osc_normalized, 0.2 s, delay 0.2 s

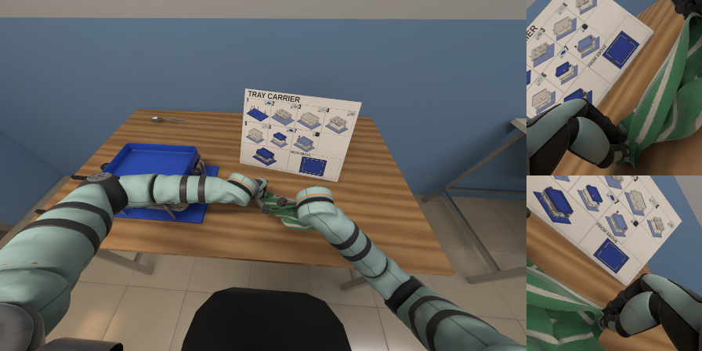R 430 -123 79, 5 -2 -100, 90 -43 6, 0, tips 12 31 104, 18 41 105, 4 34 103. L 483 42 31, 4 -1 -100, -93 36 -4, 0, tips 12 -25 104, 17 -37 104, 4 -37 104. Base. Head 4 44. Camera 140 6 582, 62 5 -78, 7 -100 -1

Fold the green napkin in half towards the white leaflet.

[0.125, 0.009, 0.169, -0.021, -0.068, 0.110, 1.00, 0.000, 0.000, 0.000, 0.000, 0.000, 0.000, 0.000, 0.000, 0.000, 0.065, 0.013, 0.201, -0.021, -0.070, 0.074, 1.00, 0.000, 0.000, 0.000, 0.000, 0.000, 0.000, 0.000, 0.000, 0.000, 0.000, 0.000, 0.000, 0.000, 0.000]
